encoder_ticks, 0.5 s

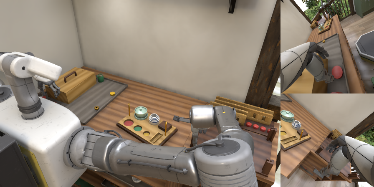R joints 42 121 -56 122 -82 31 -163, 446 -441 177, 0 0 -100, 100 9 0, 70, tips 12 8 134, 25 94 136, 6 94 135, -11 94 131. L joints 104 109 -121 115 139 -48 -73, 439 473 98, 2 -3 -100, -36 93 -4, 70, tips 11 -7 134, 25 -94 136, 6 -94 135, -11 -44 71. Torso joints 643. Base. Camera -247 -572 866, 71 41 -57, 49 -87 -2
2524,3429,1410,3436,1115,2406,199,70,12,8,134,25,94,136,6,94,135,-11,94,131,3226,3293,668,3355,3633,1501,1215,70,11,-7,134,25,-94,136,6,-94,135,-11,-44,71,643,0,0,2048

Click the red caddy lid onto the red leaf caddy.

2524,3430,1409,3437,1115,2405,199,70,11,7,134,25,94,136,6,93,135,-11,94,131,3156,3238,649,3314,3686,1549,1117,70,12,-7,134,25,-94,136,6,-94,135,-11,-44,70,643,0,0,2048
